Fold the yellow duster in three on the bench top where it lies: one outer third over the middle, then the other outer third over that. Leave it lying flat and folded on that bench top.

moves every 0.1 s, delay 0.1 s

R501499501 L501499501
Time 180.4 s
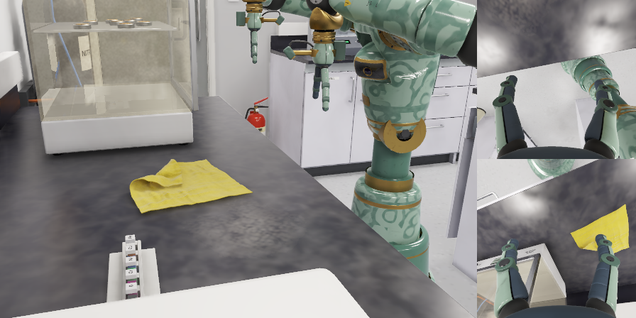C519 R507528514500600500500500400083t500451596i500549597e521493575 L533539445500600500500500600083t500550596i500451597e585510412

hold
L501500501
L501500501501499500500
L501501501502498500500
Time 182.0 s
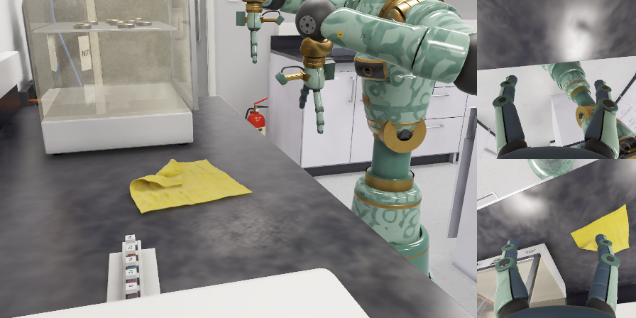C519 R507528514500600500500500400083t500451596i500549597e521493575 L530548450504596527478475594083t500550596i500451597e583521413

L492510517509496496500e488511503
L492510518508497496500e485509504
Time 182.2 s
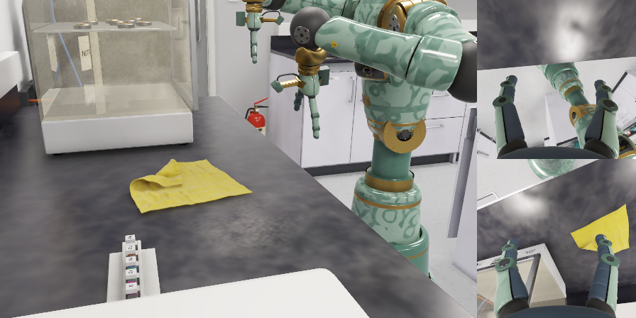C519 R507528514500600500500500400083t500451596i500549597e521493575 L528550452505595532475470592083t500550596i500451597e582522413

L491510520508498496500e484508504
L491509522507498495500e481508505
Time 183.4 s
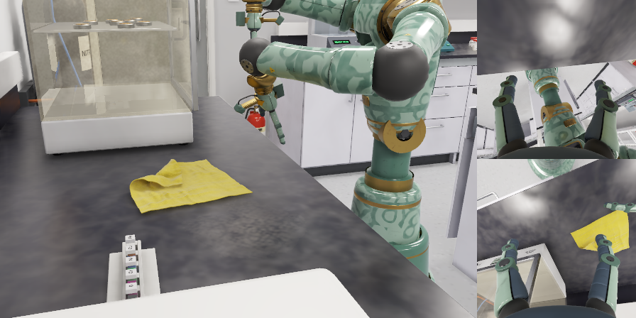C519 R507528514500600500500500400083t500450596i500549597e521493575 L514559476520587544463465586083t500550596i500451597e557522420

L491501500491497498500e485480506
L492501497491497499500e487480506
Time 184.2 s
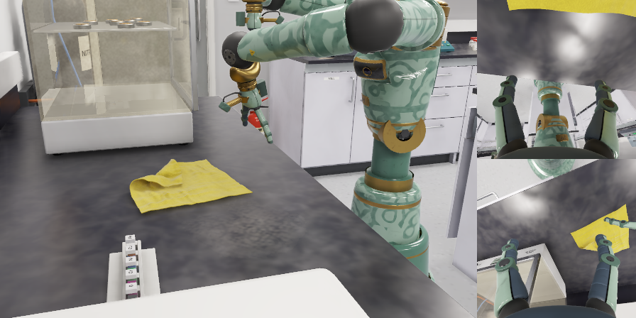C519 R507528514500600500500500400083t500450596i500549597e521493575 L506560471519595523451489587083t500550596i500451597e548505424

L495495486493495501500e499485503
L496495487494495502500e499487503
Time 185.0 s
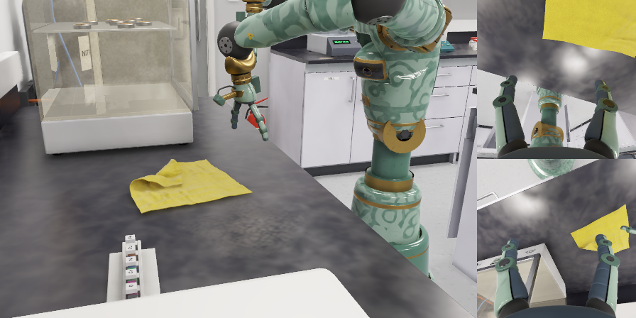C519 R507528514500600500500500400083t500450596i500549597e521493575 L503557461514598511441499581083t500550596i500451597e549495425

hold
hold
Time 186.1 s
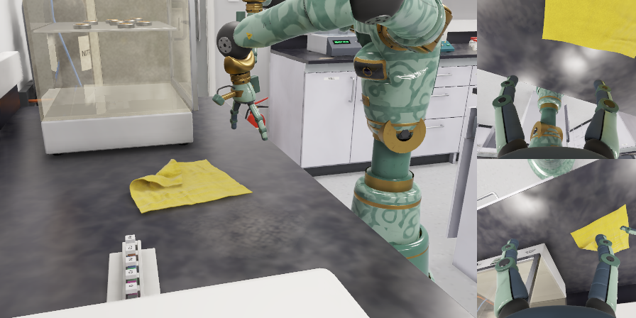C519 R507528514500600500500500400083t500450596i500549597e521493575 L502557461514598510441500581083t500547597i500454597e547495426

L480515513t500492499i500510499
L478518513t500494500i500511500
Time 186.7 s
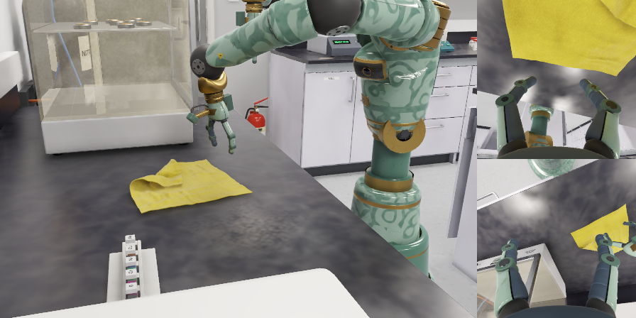C519 R507528514500600500500500400083t500450596i500549597e521493575 L489568468515598510441500581047t500531597i500473597e534501437

L489521508t500501500i500502500
L493517505t500493499i500516496
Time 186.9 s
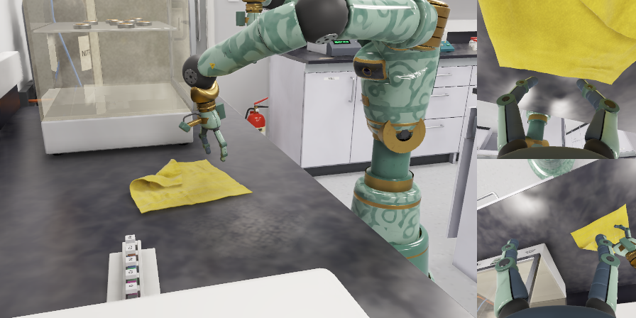C519 R507528514500600500500500400083t500450596i500549597e521493575 L485573470514598510441500581042t500527597i500475597e531504441

L497512503t500496500i500502500
L499506502499500501500t500490498i500512497
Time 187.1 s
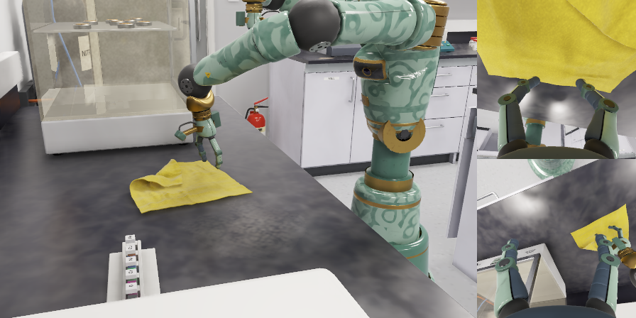C519 R507528514500600500500500400083t500450596i500549597e521493575 L483577471515598510441500581038t500527596i500478597e529507443

L501501501t500499500i500494501
Li500495501
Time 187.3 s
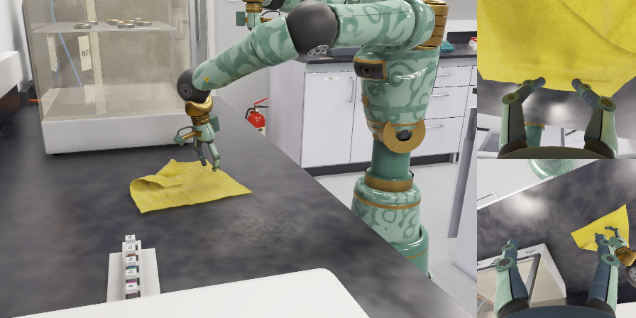C519 R507528514500600500500500400083t500450596i500549597e521493575 L482579471514599510441500581028t500522596i500483596e529508444

hold
L501499501
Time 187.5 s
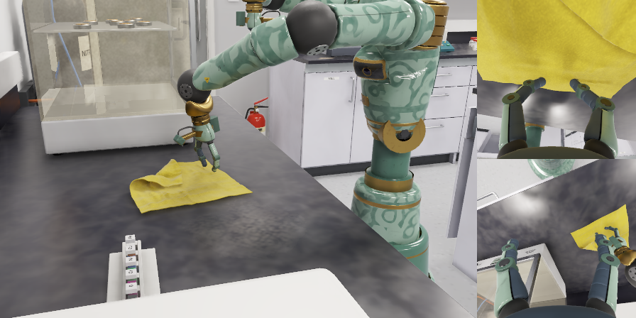C519 R507528514500600500500500400083t500450596i500549597e521493575 L482579471514599510441500581029t500521596i500481596e529508444

L501501502
L501503502501501500500e497503505
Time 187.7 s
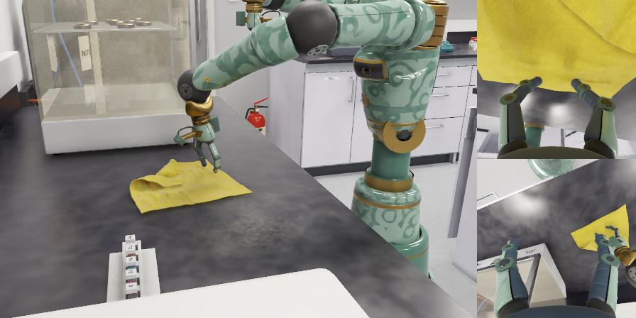C519 R507528514500600500500500400083t500451596i500549597e521493575 L482579471514599510441500581033t500522596i500478597e529508444

L501504502e497504505
L501505502e496505506
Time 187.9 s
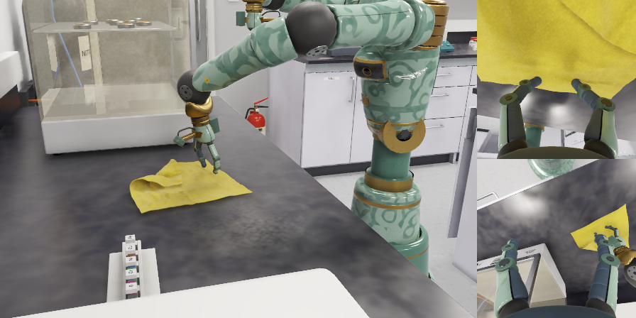C519 R507528514500600500500500400083t500450596i500549597e521493575 L482580472514599510442500581033t500522596i500478597e528508445

L502505501
L502505501
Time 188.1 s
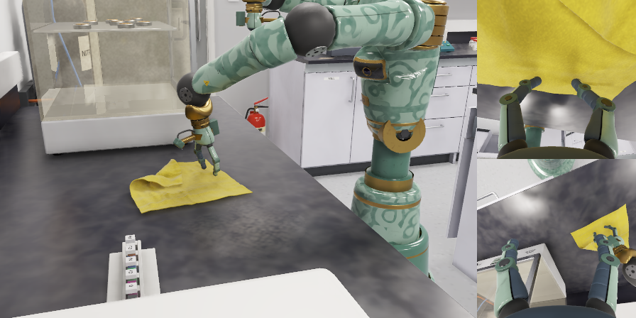C519 R507528514500600500500500400083t500450596i500549597e521493575 L482581472514598510442500581033t500522596i500478597e528509445

L501505501
L501504501
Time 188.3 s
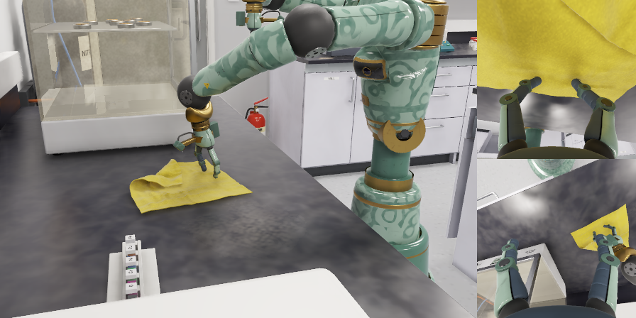C519 R507528514500600500500500400083t500450596i500549597e521493575 L482582472514598510442500581033t500522596i500478597e528510446

L502504501
L502505501
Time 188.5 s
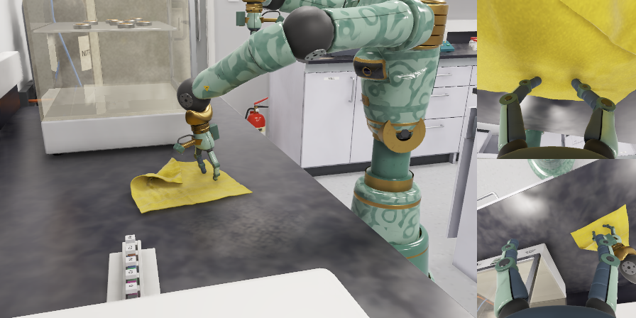C519 R507528514500600500500500400083t500450596i500549597e521493575 L482584472514598510442500581033t500522596i500478597e528510446

L501505501
L501498501
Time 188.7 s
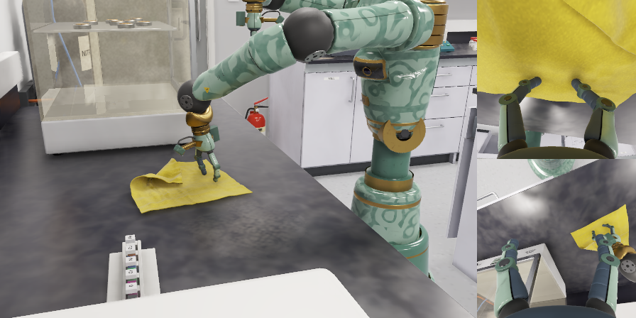C519 R507528514500600500500500400083t500450596i500549597e521493575 L482584472514598510442500581034t500522596i500478596e528511446

hold
L501499500
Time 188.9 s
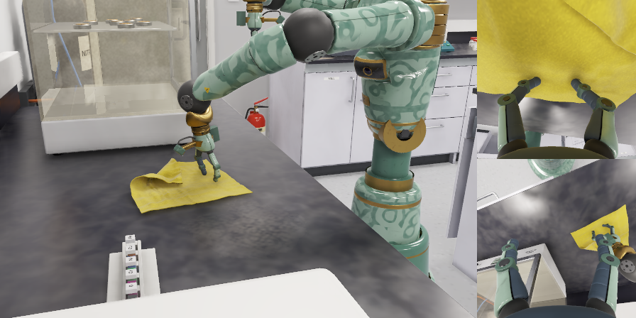C519 R507528514500600500500500400083t500451596i500549597e521493575 L482584472514598510442500581034t500522596i500478596e527511446

hold
hold
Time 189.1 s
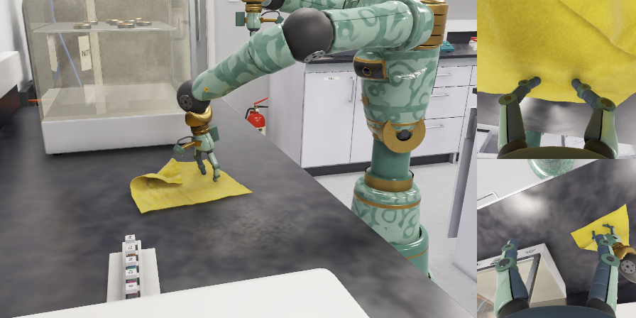C519 R507528514500600500500500400083t500450596i500549597e521493575 L482584472514598510442500581034t500522596i500478597e528511446

hold
hold
L502500501
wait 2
R500507500500504500500t500508500i500488500 L506500503501500498500
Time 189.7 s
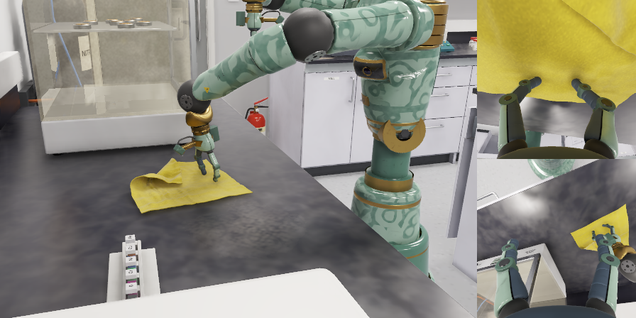C519 R507528514500600500500500400083t500450596i500549597e521493575 L482584472514598510442500581034t500522596i500478596e528511446

R499515499500509500500t500512500 L511500507502499497500
R498523497500514500500t500511500i500489500 L517500510503499496500i500499501
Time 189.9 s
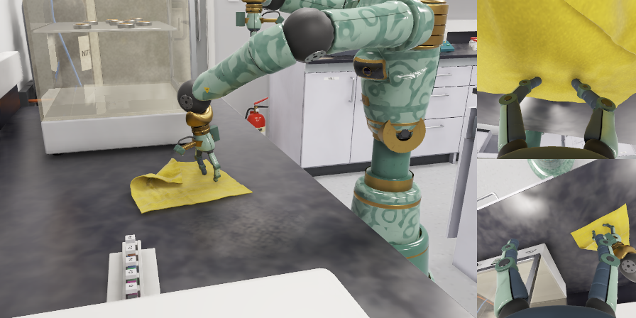C519 R506530514500600500496500400078t500455597i500543598e521495574 L483584473516598511442500581033t500522596i500478596e528511446

R497528496500517500500t500509499i500490499 L520500512504500494500
R496531496500519500500t500507500i500489500 L522500513505500493500
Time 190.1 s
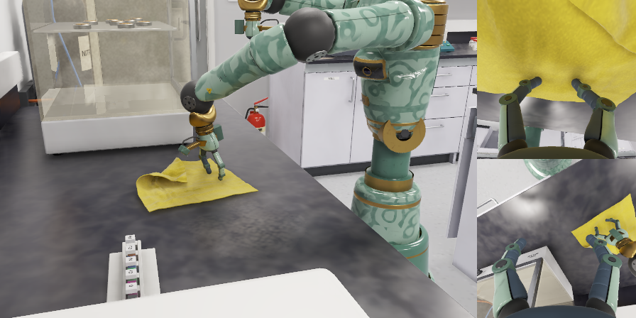C519 R506534513500600500489500401066t500461597i500537597e521496574 L486584474518598513441500581033t500522596i500479596e528511445

R496530496500519500500t500506500i500489500 L522500514504499494500i500498501
R497525497499515501500t500505500i500490500 L519500512503499495500
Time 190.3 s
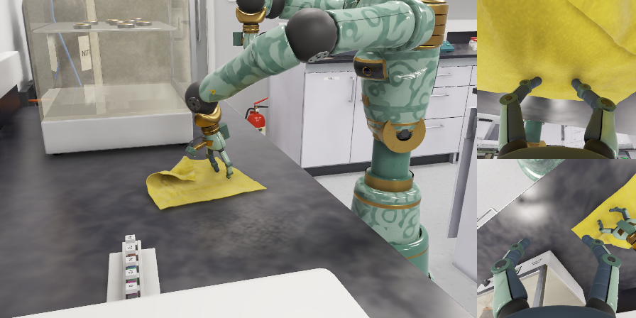C519 R505541512500600501475501403055t500466596i500532597e520499573 L490584477523596516441500581033t500522596i500479597e529511444

R498518498499511501500t500506500i500495500 L514500509503499496500
R499510499500506500500t500507500i500496500 L509500505
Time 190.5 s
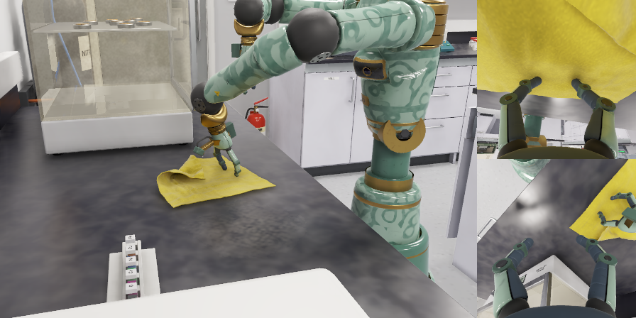C519 R504546511500600500464500407046t500469597i500526597e520502572 L494584480526595518441501581034t500522596i500478597e529511443

Rt500499500
Rt500506499i500485496 L502500501
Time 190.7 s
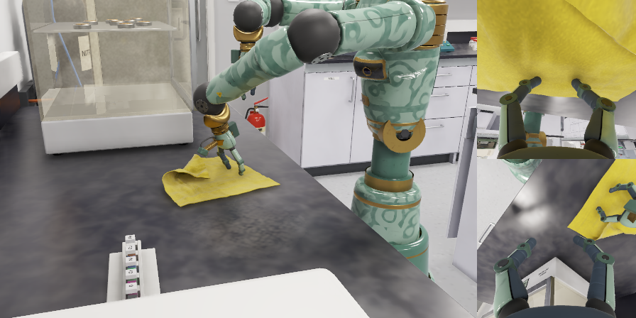C519 R503549510500600500459500409040t500473597i500524597e519504572 L495584481528594520440500580034t500522596i500478597e530511443

Rt500504500i500499500
Rt500509499i500491498
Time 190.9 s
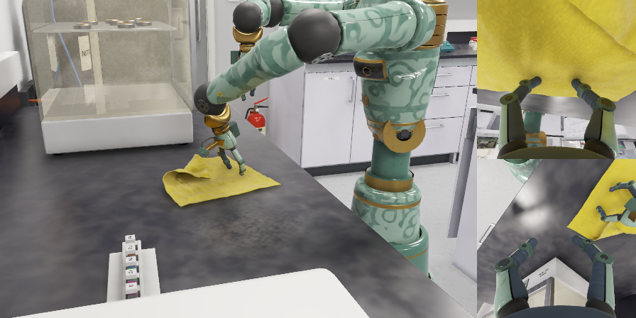C519 R503549510500600500459500409037t500473597i500520597e519504571 L496584481528594520440500580034t500522596i500478597e530511443

Rt500501500i500507501 Li500498500
R502498502
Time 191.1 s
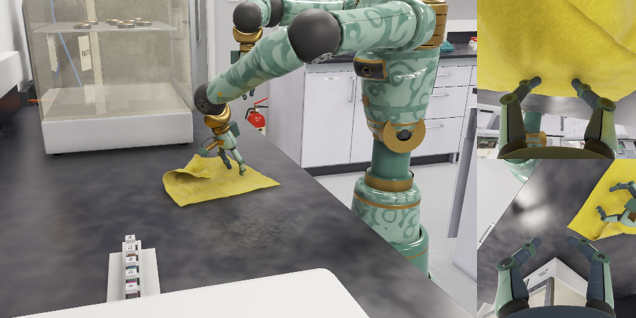C519 R503549510500600500459500409028t500478596i500517596e519504571 L496584481528594520440500580034t500522596i500478597e530511443

R503498502
hold
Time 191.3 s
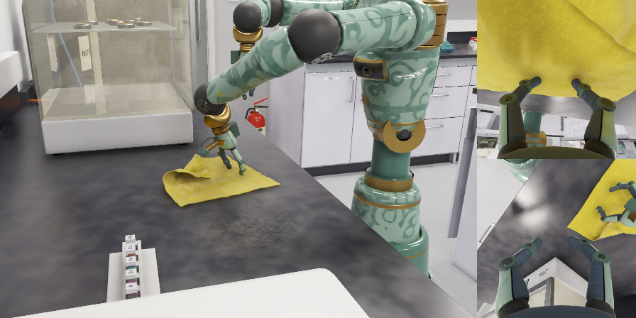C519 R503549510500600500459500409030t500478596i500519596e519504572 L496584481528594520440500580034t500522596i500478597e530511443

hold
hold
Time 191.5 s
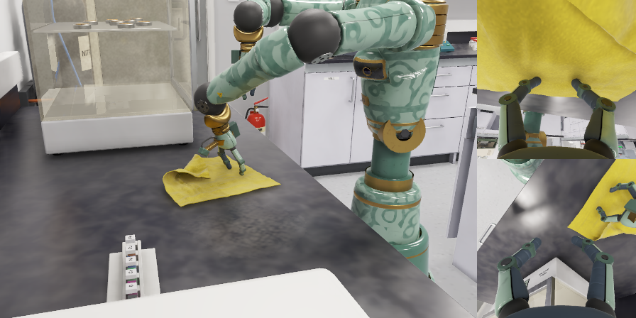C519 R504549511500600500459500409034t500477596i500522597e519504572 L496584481528594520440500580034t500522596i500478597e530511443

R499502500500503500500 L502497501501507502500
R496504498500505500500 L502494501501514503500
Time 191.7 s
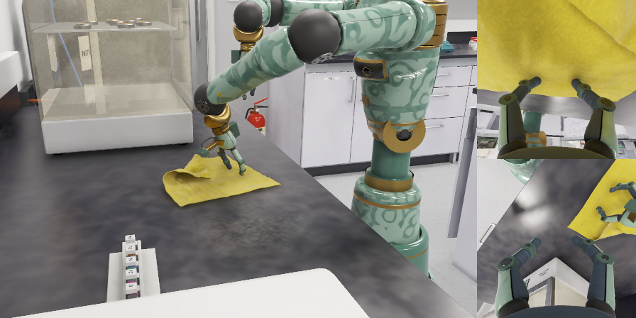C519 R504549511500600500458500409034t500477596i500522597e519504572 L496584481528594520441500581034t500522596i500478597e530511443

R494507497500506500500 L502490500501517504500i500499500
R493509496500507500500 L503487499501517504500i500501500e500490500
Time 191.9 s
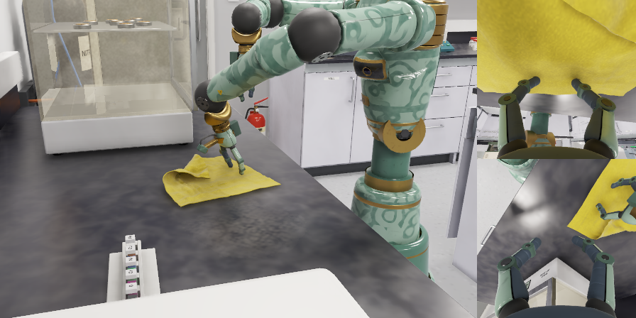C519 R502550510500600500454500411034t500477596i500522597e519504571 L496583481527595517451498587035t500522596i500476597e530511442

R492510496500507501500 L504486498501517504500
R492510496500506501500 L504486497501518504500
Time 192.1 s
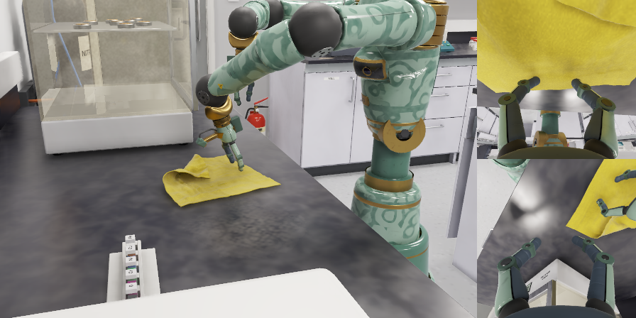C519 R500552509500600500450501414034t500477596i500522597e519506569 L496580480527595515463496593035t500522596i500477597e530509442

R492510495500506500500 L505487496501518504500
R492510495500507500500 L506489495501518504500
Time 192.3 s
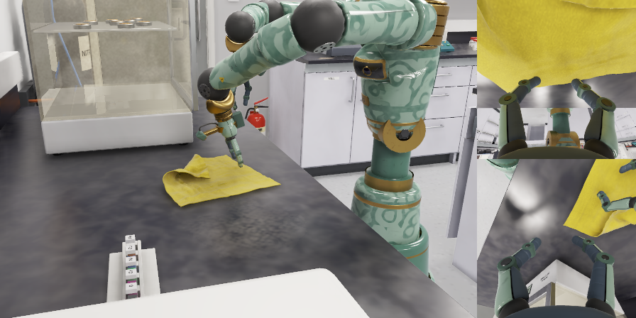C519 R498555508500600500446500416034t500477596i500522597e519507568 L497577479525596512476494597035t500522596i500477597e531507441

R493511496499507500500 L507490494501518505500
R493511497499506500500 L508490494501517505500
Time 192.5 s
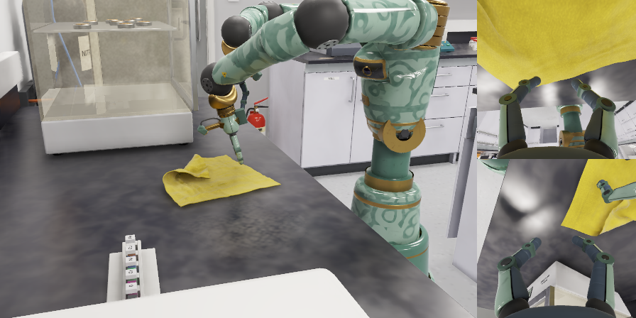C519 R496557506500600500442500419034t500477596i500522597e519508566 L498575478524597509489493599034t500522596i500477597e532505439

R494511497500506500500 L509492493500517504500
R494511496500507501500e500504490 L509493492500518504500
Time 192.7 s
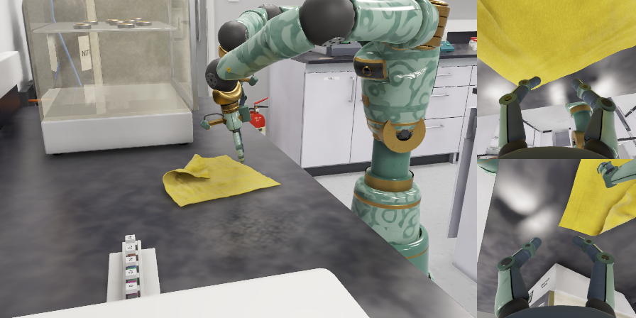C519 R495560505500600500438500421034t500477596i500522597e519510564 L499574476521597507502492600034t500522596i500477597e534504437

R493511496500507501500 L509495491501518504500
R493511497500506500500 L509496491501517504500
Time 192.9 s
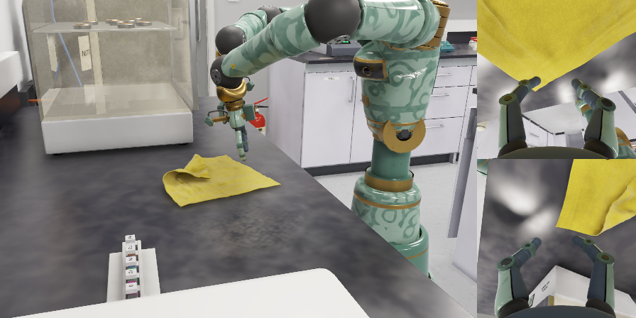C519 R493562504500600500434500425034t500477596i500522597e519511562 L501572474519598505516492598034t500522596i500477597e535503435

R494512498500506500500 L509498491501517504500e508496492
R495513497500507500500 L510500491501518504500
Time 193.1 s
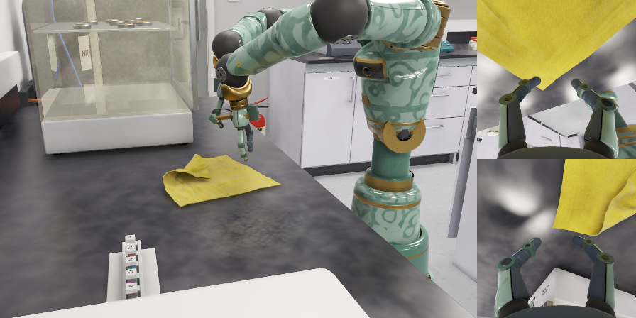C519 R491565503500600500431500428034t500477596i500522597e519512560 L503572472517599503528492596034t500522596i500477597e538503433

R495513497500507500500 L509502492501518504500
R496513497500506500500 L509504492501518504500e509509489
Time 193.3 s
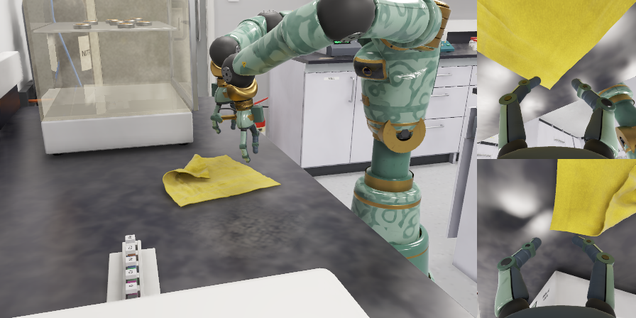C519 R490568502500600500427500432034t500477596i500522597e519514558 L505572470514599502541493591034t500522596i500477597e540502431

R496512498500506500500 L509506492501518504500
R496513498500507500500 L508507493501517505500
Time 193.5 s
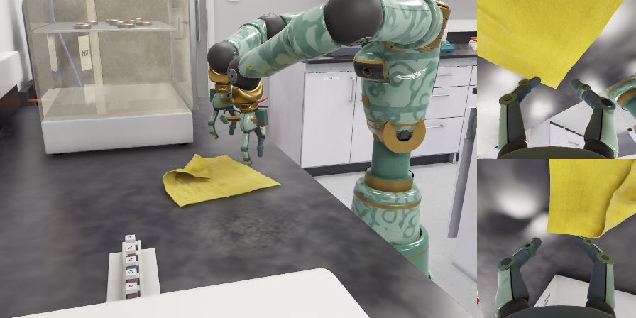C519 R489571502500600500424500435034t500477596i500522597e519516557 L506574468512599501553493584034t500522596i500477597e542503429

R497513499499507501500 L507508494501517505500
R497513499499506501500 L506509495500517504500
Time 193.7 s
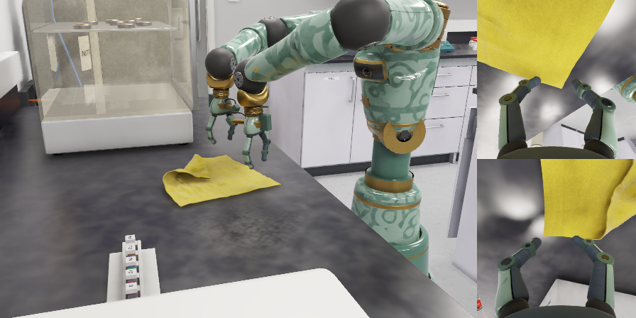C519 R488574501500600500421500439034t500477596i500522597e520518555 L508575467508600500563495577034t500522596i500477597e544505427

R498512500500506500500 L505509497500517504500
R499511500500506500500 L504509498501517504500
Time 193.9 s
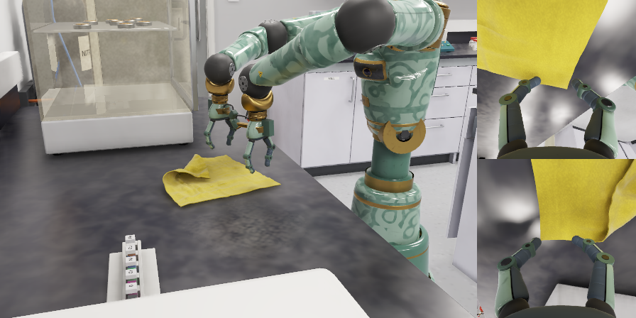C519 R487577500500600500418500442034t500477596i500522597e520520554 L509577466505600500573497568034t500522596i500477597e546506425

R500509500500505500500 L503507499501515503500
R500506500500504500500 L502505500501512503500
